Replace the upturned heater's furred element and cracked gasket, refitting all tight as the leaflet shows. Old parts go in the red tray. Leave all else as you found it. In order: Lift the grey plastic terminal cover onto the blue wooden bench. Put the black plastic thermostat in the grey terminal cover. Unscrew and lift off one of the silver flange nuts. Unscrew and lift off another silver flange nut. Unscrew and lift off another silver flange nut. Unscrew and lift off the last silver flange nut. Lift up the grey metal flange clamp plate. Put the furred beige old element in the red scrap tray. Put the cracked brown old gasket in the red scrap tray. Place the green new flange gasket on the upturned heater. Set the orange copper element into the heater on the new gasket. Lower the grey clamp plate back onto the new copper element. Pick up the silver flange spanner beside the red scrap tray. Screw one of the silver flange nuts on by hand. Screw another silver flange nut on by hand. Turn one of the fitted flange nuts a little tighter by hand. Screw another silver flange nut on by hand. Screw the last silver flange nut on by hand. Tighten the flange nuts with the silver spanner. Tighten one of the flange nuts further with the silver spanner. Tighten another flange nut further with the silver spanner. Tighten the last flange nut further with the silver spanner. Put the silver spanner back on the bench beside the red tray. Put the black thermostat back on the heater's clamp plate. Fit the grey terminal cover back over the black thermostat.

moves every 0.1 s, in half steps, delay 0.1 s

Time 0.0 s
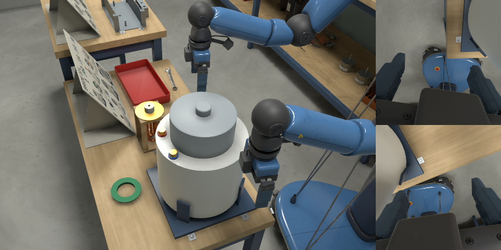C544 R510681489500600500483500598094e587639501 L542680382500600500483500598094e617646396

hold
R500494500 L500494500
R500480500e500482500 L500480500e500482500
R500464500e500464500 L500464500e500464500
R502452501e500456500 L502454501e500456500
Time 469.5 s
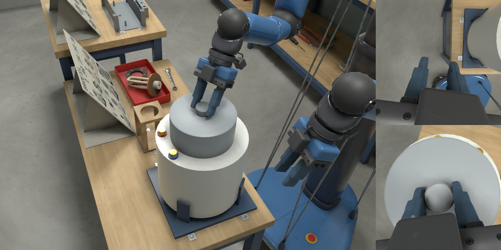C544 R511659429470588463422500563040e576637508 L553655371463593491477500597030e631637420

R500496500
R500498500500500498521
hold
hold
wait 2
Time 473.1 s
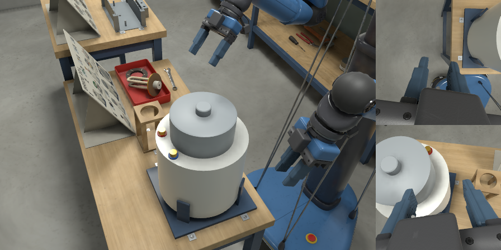C544 R511643466449571452432500573069e602638531 L553655371463593491477500597030e631637420

done
